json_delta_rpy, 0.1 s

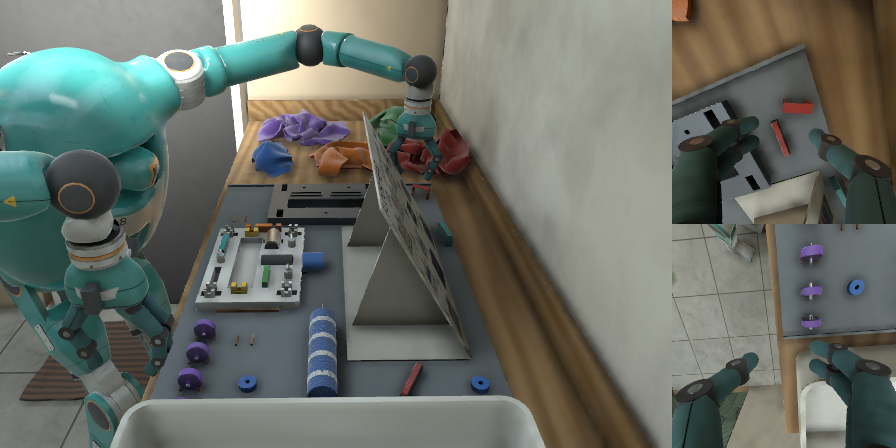R 499 -320 132, 0 -1 -100, 87 50 -1, 56, tips 0 -37 146, 12 36 146, -12 36 147. L 536 493 82, 0 -1 -100, 99 12 0, 54, tips 0 36 145, 12 -35 147, -12 -35 146. Base. Camera 985 -627 606, -44 75 -49, 86 51 0

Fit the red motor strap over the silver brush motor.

{"right": {"grip": 0.45}, "left": {"position": {"x": 3.2, "y": 5.1, "z": -4.4}}}
